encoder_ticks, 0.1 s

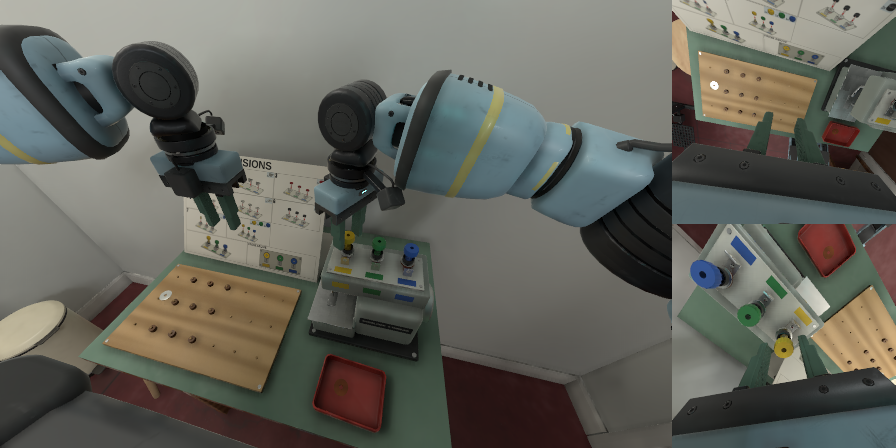R joints 130 0 -88 76 100 -95 17, 498 65 213, 0 0 -100, -86 51 0, 40. L joints 145 57 -99 113 108 -97 55, 450 280 250, 0 0 -100, 0 -100 0, 31. Torso joints 386. Base. Head 13 41. Camera 204 19 505, 73 17 -66, 23 -97 0
3522,2052,1049,2907,3187,969,2237,40,3695,2697,924,3329,3281,947,2679,31,386,0,0,2048,2198,2519

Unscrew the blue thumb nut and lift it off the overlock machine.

3527,2051,1052,2904,3191,965,2255,40,3695,2697,924,3329,3281,947,2679,31,386,0,0,2048,2197,2519
